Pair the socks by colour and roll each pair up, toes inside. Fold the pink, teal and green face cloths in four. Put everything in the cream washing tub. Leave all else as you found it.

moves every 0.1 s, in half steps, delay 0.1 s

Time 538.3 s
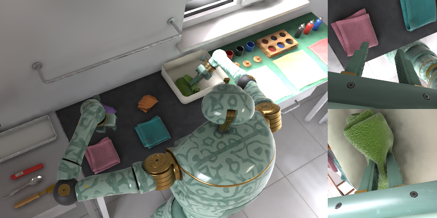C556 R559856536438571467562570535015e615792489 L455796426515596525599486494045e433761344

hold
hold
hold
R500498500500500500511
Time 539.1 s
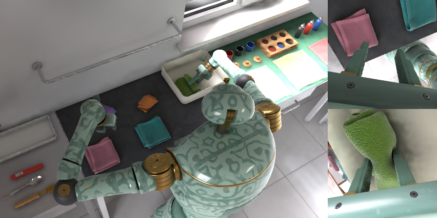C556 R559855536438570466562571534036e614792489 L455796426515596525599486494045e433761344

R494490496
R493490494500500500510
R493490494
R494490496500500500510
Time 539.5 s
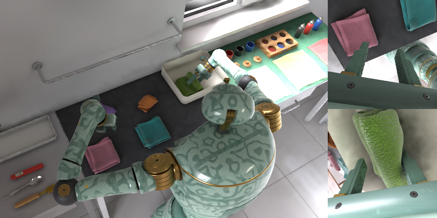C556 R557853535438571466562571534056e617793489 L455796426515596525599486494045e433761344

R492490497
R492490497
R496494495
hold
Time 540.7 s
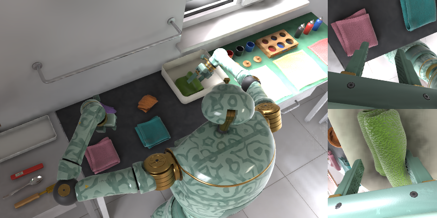C556 R559851535437571468561571536066e621793488 L455796426515596525599486494045e433761344

R520496507507500502500
R521494509507502502500
R523494510509500501500
R523492510508500499500
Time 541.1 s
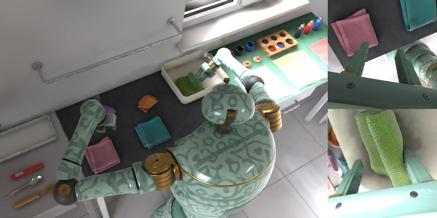C556 R563850537436571472560570539066e625793488 L455796426515596525599486494045e433761344

R523490509508500499500
R523486509509498496500
R520480507512494493500
R517474506515490488500
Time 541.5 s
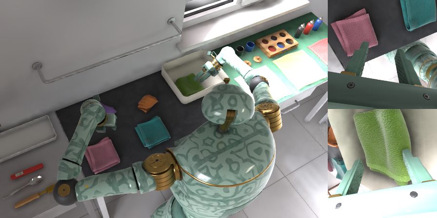C556 R567848539437574476561566545066e630792487 L455796426515596525599486494045e433761344

R517468504516488485500
R515464505515486484500
R511468502512486487500
R507478502509490490500
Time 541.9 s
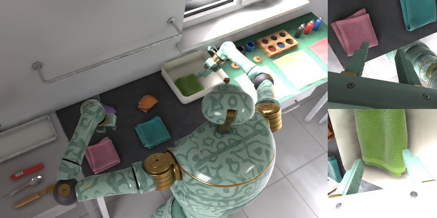C556 R571842540448583480563554557066e635788488 L455796426515596525599486494045e433761344

R504488500504494494500
hold
hold
hold
R497496497504496499500
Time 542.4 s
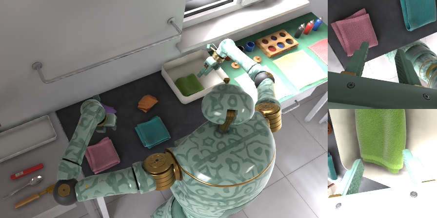C556 R571840541451585480562550560066e635786489 L455796426515596525599486494045e433761344

R493492492506492498503
R487488488509486495500
R481484484510480494500
R475478480512474493500
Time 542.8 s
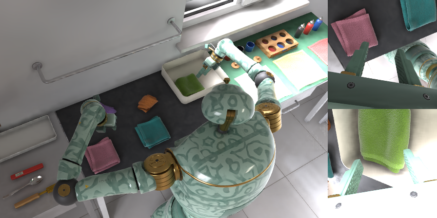C556 R569838539455587481559545567069e635785489 L455796426515596525599486494045e433761344

R472476477515472490500
R469472475517470489500
R469474475517468489504
R470474477515468490500
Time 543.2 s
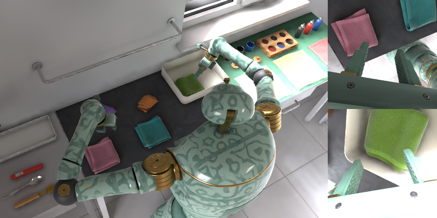C556 R563833534465592483546533583069e633783491 L455796426515596525599486494045e433761344

R470474477515470490500
R468474478516470492500
R467476476516468492504
R463482476516468492500
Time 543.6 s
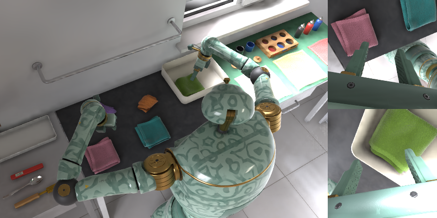C556 R557828530475596487528520594077e629781492 L455796426515596525599486494045e433761344

R457488476517468494500
R450496476516468496500
R447502473516468496504
R442506473516468496500
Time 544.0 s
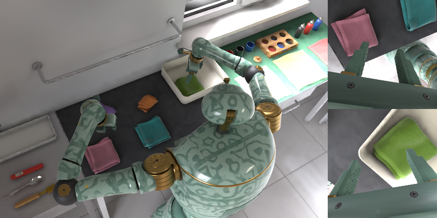C556 R547826525482598493505508600081e622780494 L455796426515596525599486494045e433761344

R441506473516468498500
R441506473516468498500
R441506473516468498504
R441506473516468498500
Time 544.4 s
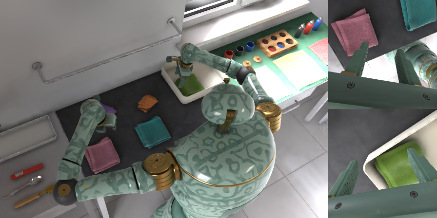C556 R535827520485599501482496598085e612782493 L455796426515596525599486494045e433761344

R441508473517468500500
R439508474517468500500
R439510474516470498503
R438516472515470499500
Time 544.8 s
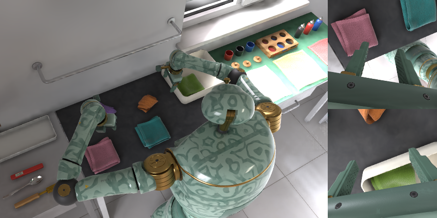C556 R522829514485598510459485590088e602783492 L455796426515596525599487494045e433761344

R435524471513470499500
R433536470510472498500
R433542470510476498500
R438546472508480499500
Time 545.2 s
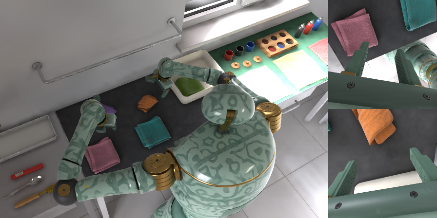C556 R508835509484598515441479578088e590786488 L455796426515596525599487494045e433761344

R446540476506482500503
R461530483504488500500
R474522488504492500500
R489512494
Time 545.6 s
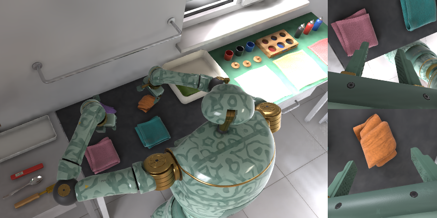C556 R498843504483597517433476570091e580789481 L455796426515596525599486494045e433761344

R497502497
hold
hold
R501508502497500499500
R501518502497500497500
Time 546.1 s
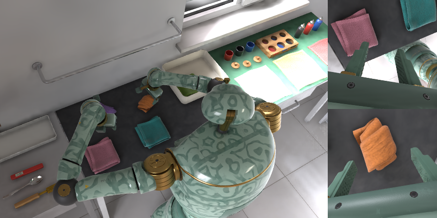C556 R497844504483597518432475569091e578789480 L455796426515596525599486494045e433761344

R501528504493500494500
R502534506493500492500
R500538506493500494500
R500540506493500494500
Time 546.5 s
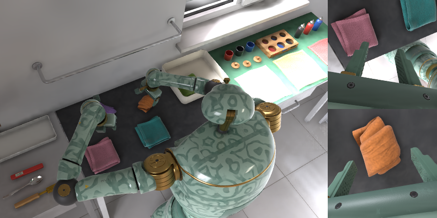C556 R497850505487598513431482570091e575789478 L455796426515596525599486494045e433761344

R500538506494500496500
R499536503494500496500
R499532503497500497500
R498522501499500498500
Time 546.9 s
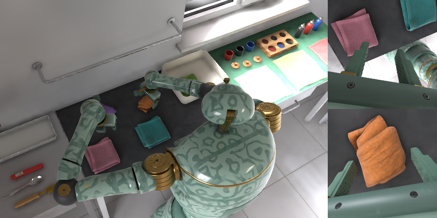C556 R497858506491599508430488571091e568789473 L455796426515596525599487494045e433761344

R500510500
R500502500500500500500
hold
hold
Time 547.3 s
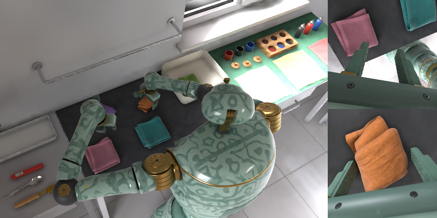C556 R497860506491599508430488571091e565789470 L455796426515596525599486494045e433761344

hold
hold
R502500499500500500494
hold
hold
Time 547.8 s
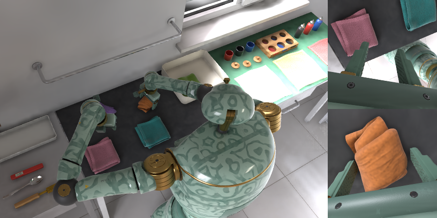C556 R497860506491599508430488571085e565789470 L455796426515596525599486494045e433761344

hold
R500498500500500500490
R500500500
hold
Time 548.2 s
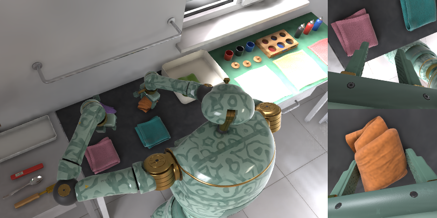C556 R497861506492599508430488571075e565789470 L455796426515596525599486494045e433761344

hold
hold
R502498499500500500490
hold
R500500500
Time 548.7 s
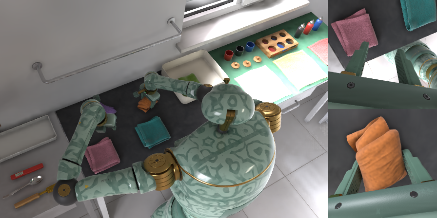C556 R497861506491599508430488571065e565789470 L455796426515596525599486494045e433761344

hold
R500500500500500500490
hold
hold
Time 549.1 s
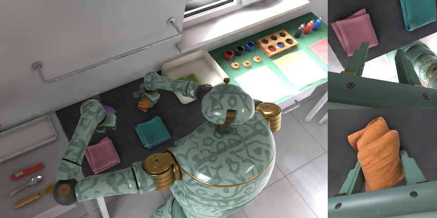C556 R497861506492599508430488571055e564788470 L455796426515596525599486494045e433761344

hold
R502500499502500499490
hold
R502500499500500500500
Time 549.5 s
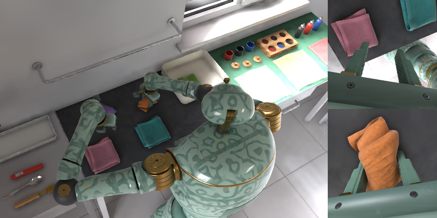C556 R497861506492599509430488571045e564788470 L455796426515596525599486494045e433761344

hold
R500500500500500500490
hold
hold
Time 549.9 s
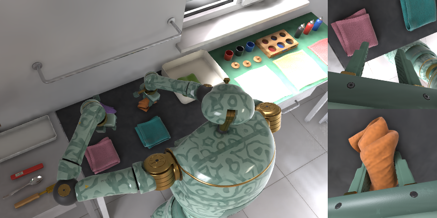C556 R497861506492599509430488571035e564789470 L455796426515596525599486494045e433761344

hold
R502500499500500500490
hold
R502502499500500500497
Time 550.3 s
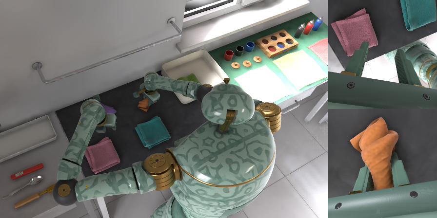C556 R497861506492599509430488571026e564789470 L455796426515596525599486494045e433761344

hold
R500500500500500500497
R500500500
hold
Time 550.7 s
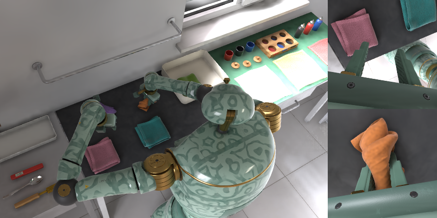C556 R497861507492599509430488571021e564789470 L455796426515596525599486494045e433761344

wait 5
R502496499
R502490499500500500497
R502482499
R499476498
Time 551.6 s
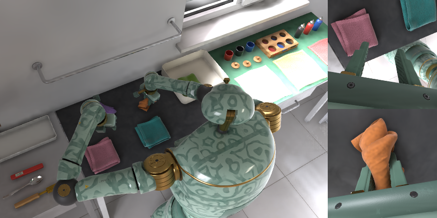C556 R497860507492599509430488571019e565789470 L455796426515596525599486494045e433761344

R502468499
R504464499501500502497
R506460500501500502496
R509460501
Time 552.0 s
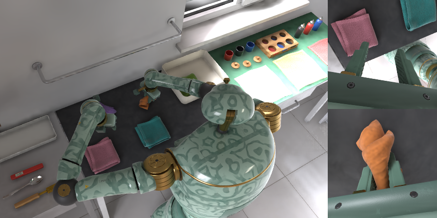C556 R497854506491599509430488571018e568788474 L455796426515596525599486494045e433761344

R504474500
hold
hold
R500502500 L500502500
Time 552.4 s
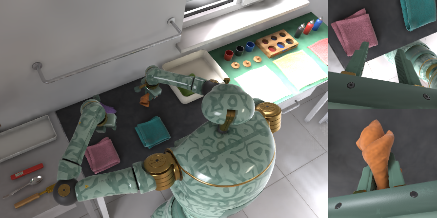C556 R498849506491599509430487571017e571788476 L455796426515596525599486494045e433761344

R502510499e500520500 L500510500e498512501
R502526499e503542501 L500526500e497528503
R500544500e503560503 L500540500e497540503
R499552503e501566502 L501550502e496544501
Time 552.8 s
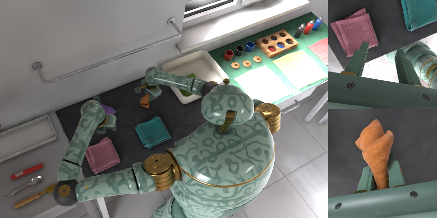C556 R498852506491599509430488571017e571792476 L455799426515596525599486494045e433764344

R503554501e501566504 L500554500499500498500e496544501
R502546499e502560506 L500548500e496540501
R502540499e504556509 L501540497e496538501
R504548499e504558509 L502538499e496538501
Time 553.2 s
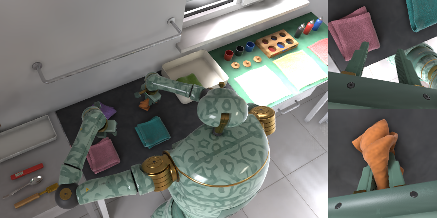C556 R498862506491599509430487571017e572805477 L455810426515596525599486494045e432773344

R502564499e502562506 L499540503e496538501
R504580499e501568504 L496542506e496538501
R496506506500500500500e501492497 L495488508e501492502
hold
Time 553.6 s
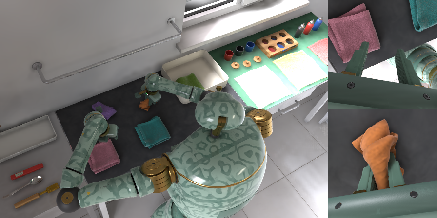C556 R498862506490599509430487570017e572811479 L456814425515595526599487493045e432778343

L498500505
R501506497500500500500
hold
hold
